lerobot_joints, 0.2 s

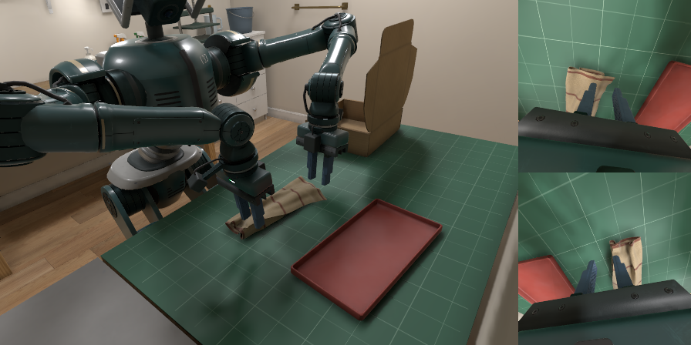R joints 107 37 -109 114 -79 69 -12, 403 -100 60, 0 13 -99, -100 9 1, 30. L joints 107 36 -110 109 -79 72 -26, 424 113 60, 0 -8 -100, 100 -9 1, 30. Torso joints 272. Base. Camera 791 -479 468, -60 63 -49, 75 66 -6
{"right_j1.pos": 106.5, "right_j2.pos": 37.3, "right_j3.pos": -109.4, "right_j4.pos": 113.8, "right_j5.pos": -79.3, "right_j6.pos": 69.0, "right_j7.pos": -12.5, "right_grip.pos": 27, "left_j1.pos": 106.7, "left_j2.pos": 35.9, "left_j3.pos": -110.3, "left_j4.pos": 109.1, "left_j5.pos": -78.7, "left_j6.pos": 71.9, "left_j7.pos": -26.3, "left_grip.pos": 28, "t1.pos": 272.0, "forward.pos": 0.0, "left.pos": 0.0, "turn_left.pos": 0.0}

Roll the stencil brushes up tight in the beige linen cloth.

{"right_j1.pos": 106.5, "right_j2.pos": 37.4, "right_j3.pos": -109.4, "right_j4.pos": 114.0, "right_j5.pos": -79.4, "right_j6.pos": 69.0, "right_j7.pos": -12.3, "right_grip.pos": 27, "left_j1.pos": 106.8, "left_j2.pos": 36.0, "left_j3.pos": -110.4, "left_j4.pos": 109.3, "left_j5.pos": -78.9, "left_j6.pos": 71.8, "left_j7.pos": -26.1, "left_grip.pos": 28, "t1.pos": 272.0, "forward.pos": 0.0, "left.pos": 0.0, "turn_left.pos": 0.0}
